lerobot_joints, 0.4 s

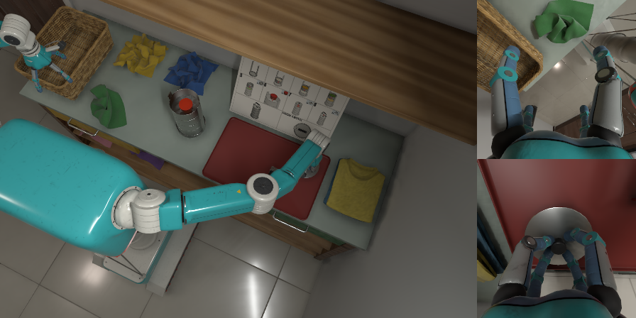R joints 52 68 -64 44 94 -73 -59, 479 -634 25, 0 -1 -100, 71 70 -1, 23, tips 0 -13 123, 24 0 123, 0 23 123, -12 0 123. L joints 65 77 -36 128 -74 106 -22, 338 299 275, 0 0 -100, 0 -100 0, 126, tips 0 73 123, 73 0 123, 0 -73 123, -73 0 123. Torso joints 451. Base. Camera -44 -583 1330, 31 14 -94, 40 -92 0
{"right_j1.pos": 52.0, "right_j2.pos": 67.9, "right_j3.pos": -63.5, "right_j4.pos": 44.5, "right_j5.pos": 93.8, "right_j6.pos": -72.7, "right_j7.pos": -59.4, "right_grip.pos": 18, "right_thumb_x.pos": 0.0, "right_thumb_y.pos": -13.4, "right_thumb_z.pos": 123.4, "right_index_x.pos": 23.9, "right_index_y.pos": 0.0, "right_index_z.pos": 122.9, "right_middle_x.pos": 0.0, "right_middle_y.pos": 22.9, "right_middle_z.pos": 122.7, "right_ring_x.pos": -12.1, "right_ring_y.pos": 0.0, "right_ring_z.pos": 123.4, "left_j1.pos": 64.6, "left_j2.pos": 76.7, "left_j3.pos": -36.4, "left_j4.pos": 128.1, "left_j5.pos": -73.9, "left_j6.pos": 105.9, "left_j7.pos": -21.6, "left_grip.pos": 100, "left_thumb_x.pos": 0.0, "left_thumb_y.pos": 72.7, "left_thumb_z.pos": 123.1, "left_index_x.pos": 72.8, "left_index_y.pos": 0.0, "left_index_z.pos": 123.1, "left_middle_x.pos": 0.0, "left_middle_y.pos": -72.8, "left_middle_z.pos": 123.1, "left_ring_x.pos": -72.8, "left_ring_y.pos": 0.0, "left_ring_z.pos": 123.1, "t1.pos": 451.3, "forward.pos": 0.0, "left.pos": 0.0, "turn_left.pos": 0.0}

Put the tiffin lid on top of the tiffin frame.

{"right_j1.pos": 51.8, "right_j2.pos": 67.6, "right_j3.pos": -63.5, "right_j4.pos": 44.2, "right_j5.pos": 94.0, "right_j6.pos": -72.5, "right_j7.pos": -59.6, "right_grip.pos": 0, "right_thumb_x.pos": 0.0, "right_thumb_y.pos": -1.6, "right_thumb_z.pos": 117.2, "right_index_x.pos": 8.0, "right_index_y.pos": 0.0, "right_index_z.pos": 115.8, "right_middle_x.pos": 0.0, "right_middle_y.pos": 7.0, "right_middle_z.pos": 115.8, "right_ring_x.pos": 4.6, "right_ring_y.pos": 0.0, "right_ring_z.pos": 113.3, "left_j1.pos": 64.6, "left_j2.pos": 76.6, "left_j3.pos": -36.4, "left_j4.pos": 128.0, "left_j5.pos": -73.9, "left_j6.pos": 106.0, "left_j7.pos": -21.6, "left_grip.pos": 100, "left_thumb_x.pos": 0.0, "left_thumb_y.pos": 72.7, "left_thumb_z.pos": 123.1, "left_index_x.pos": 72.8, "left_index_y.pos": 0.0, "left_index_z.pos": 123.1, "left_middle_x.pos": 0.0, "left_middle_y.pos": -72.8, "left_middle_z.pos": 123.1, "left_ring_x.pos": -72.8, "left_ring_y.pos": 0.0, "left_ring_z.pos": 123.1, "t1.pos": 451.2, "forward.pos": 0.0, "left.pos": 0.0, "turn_left.pos": 0.0}
